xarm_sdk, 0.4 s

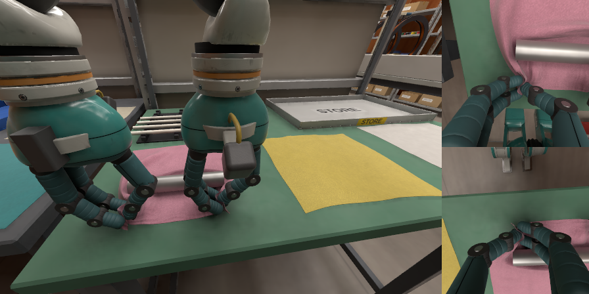R 348 -40 23, 0 0 -100, 2 100 0, 0, tips 0 1 143, 12 11 146, -12 12 145. L 347 101 21, -1 0 -100, -1 -100 0, 0, tips 0 15 143, 12 3 144, -12 4 144. Base. Head -9 31. Camera 197 -13 200, 84 -13 -52, -15 -99 0
right.set_servo_cartesian([347.6, -40.5, 22.5, 179.8, -0.1, 179.1])
right.set_gripper_position(0)
right.move_thumb(0.0, 1.0, 142.8)
right.move_index(11.5, 11.1, 146.0)
right.move_middle(-11.5, 12.5, 144.9)
left.set_servo_cartesian([346.6, 100.8, 21.3, -179.9, 0.5, -0.6])
left.set_gripper_position(0)
left.move_thumb(0.0, 15.0, 143.4)
left.move_index(11.5, 2.5, 143.8)
left.move_middle(-11.5, 4.2, 143.9)
base.move(0.0, 0.0, 0.0)
head.move(-8.5, 31.4)

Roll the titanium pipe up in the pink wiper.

right.set_servo_cartesian([355.2, -40.9, 37.1, 179.9, -2.6, 179.4])
right.move_thumb(0.0, 15.7, 133.7)
right.move_index(11.5, -4.9, 138.6)
right.move_middle(-11.5, 0.8, 140.4)
left.set_servo_cartesian([353.9, 100.2, 36.7, -179.8, 3.1, -1.1])
left.move_thumb(0.0, -1.5, 135.6)
left.move_index(11.5, 12.5, 137.8)
left.move_middle(-11.5, 15.3, 137.7)
base.move(-0.2, -0.1, 0.0)
